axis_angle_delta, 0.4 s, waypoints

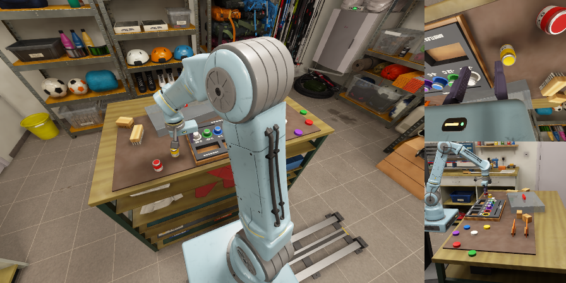R 472 130 95, 0 0 -100, 0 100 0, 46. Base. Camera 16 156 544, 66 -24 -71, -35 -94 0

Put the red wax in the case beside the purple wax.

position: -3.7 12.3 -1.4; rotation: 0.65 0.32 0.69 0.1
